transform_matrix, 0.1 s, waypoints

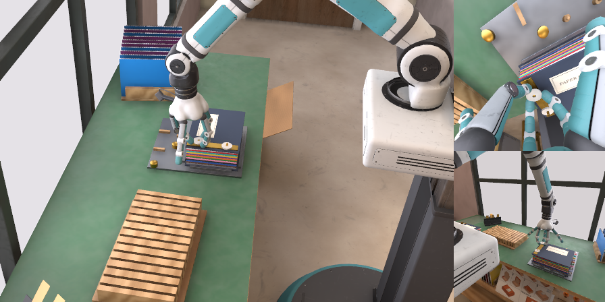R 599 -19 93, -15 -1 -99, -97 -22 15, 29, tips 0 -6 145, 112 -36 129, 18 26 148, -17 25 149, -112 -36 130. Base. Camera 323 1270 1076, 11 -78 -61, -98 -18 6
matrix: 0.215 -0.965 -0.149 0.599 -0.976 -0.216 -0.005 -0.019 -0.027 0.146 -0.989 0.093; gripper: 0.029; thumb: 0.000 -0.006 0.145; index: 0.112 -0.036 0.129; middle: 0.018 0.026 0.148; ring: -0.017 0.025 0.149; little: -0.112 -0.036 0.130
base: 0.000 0.000 0.000

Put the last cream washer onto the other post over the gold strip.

matrix: 0.216 -0.966 -0.145 0.599 -0.976 -0.217 -0.005 -0.018 -0.027 0.143 -0.989 0.092; gripper: 0.037; thumb: 0.000 -0.011 0.146; index: 0.111 -0.037 0.130; middle: 0.020 0.029 0.148; ring: -0.019 0.028 0.148; little: -0.111 -0.036 0.130
